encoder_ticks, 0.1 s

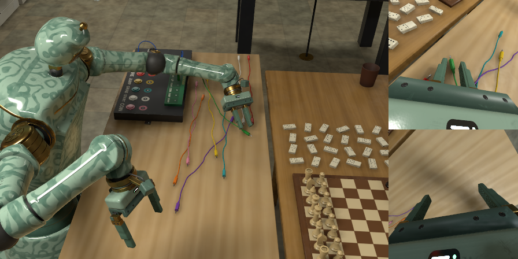R joints 134 82 -87 115 -137 128 -173, 489 -444 993, 32 -13 -94, -38 -92 -1, 110. L joints 87 39 -68 50 142 -69 127, 742 248 793, 37 -73 -57, -89 -45 0, 28. Torso joints 156. Base. Camera 663 -1176 1840, -6 79 -60, 100 8 1
3567,2984,1063,3353,487,3506,83,110,3033,2490,1274,2618,3667,1267,3492,28,156,0,0,2048

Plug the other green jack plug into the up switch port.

3567,2984,1063,3353,487,3506,83,110,3029,2481,1276,2605,3666,1268,3484,28,156,0,0,2048
